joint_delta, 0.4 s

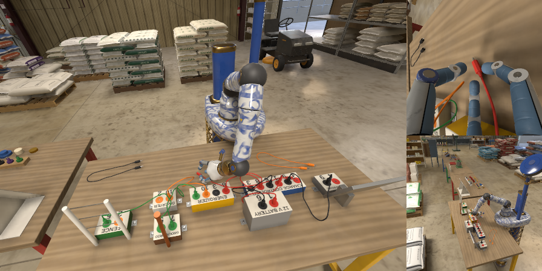R joints 2 57 -11 103 -34 59 -26, 356 -219 42, -57 -51 -64, 47 43 -77, 28, tips 0 -22 147, 19 11 147, -19 11 147. Torso joints 578. Base. Camera 963 -264 714, -80 8 -60, 14 99 -6

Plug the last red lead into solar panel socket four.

R516477500539485440494501t500500500i500500500m499500500 B500500500
